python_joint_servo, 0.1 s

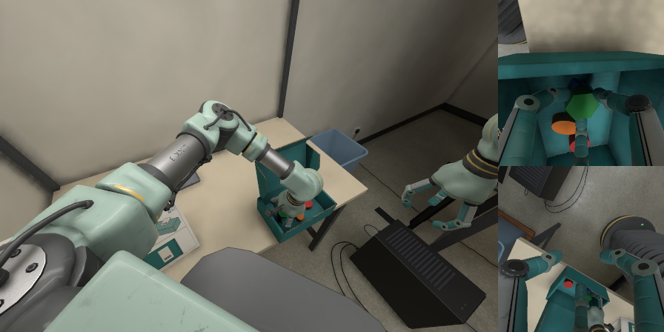R joints 104 46 -106 100 130 -100 -67, 508 -264 261, 0 0 -100, -86 51 0, 60, tips 0 -38 147, 33 19 147, -33 19 147. L joints 85 12 -120 95 96 -82 18, 476 67 43, 13 16 -98, 11 98 18, 36, tips 0 27 146, 22 -12 146, -23 -13 146. Torso joints 424. Base. Camera 99 32 679, 62 29 -73, 42 -91 0
right.servo_j([1.821, 0.808, -1.845, 1.737, 2.264, -1.748, -1.174])
right.gripper.move(0.060)
right.move_thumb(0.000, -0.038, 0.147)
right.move_index(0.033, 0.019, 0.147)
right.move_middle(-0.033, 0.019, 0.147)
left.servo_j([1.476, 0.206, -2.090, 1.659, 1.670, -1.428, 0.306])
left.gripper.move(0.036)
left.move_thumb(0.000, 0.027, 0.146)
left.move_index(0.022, -0.012, 0.146)
left.move_middle(-0.023, -0.013, 0.146)
torso.move(0.424)
base.move(0.000, 0.000, 0.000)

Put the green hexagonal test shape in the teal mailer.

right.servo_j([1.822, 0.809, -1.845, 1.738, 2.264, -1.748, -1.173])
right.move_index(0.033, 0.019, 0.146)
left.servo_j([1.476, 0.206, -2.091, 1.661, 1.669, -1.429, 0.310])
left.gripper.move(0.038)
left.move_thumb(0.000, 0.028, 0.146)
left.move_index(0.024, -0.013, 0.146)
left.move_middle(-0.025, -0.014, 0.147)
